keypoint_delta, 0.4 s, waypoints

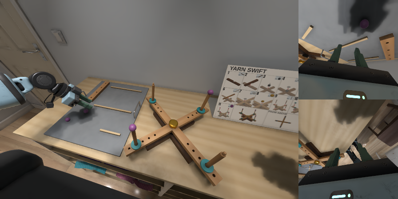R 448 259 92, -21 97 -11, 48 0 -87, 56. L -335 398 394, 46 86 23, -45 0 89, 40. Base. Head 14 43. Camera 490, 0 68 73, 100 0 0

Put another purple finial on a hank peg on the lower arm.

R500500500 L456511506491501505497502508 B500500500 E499499
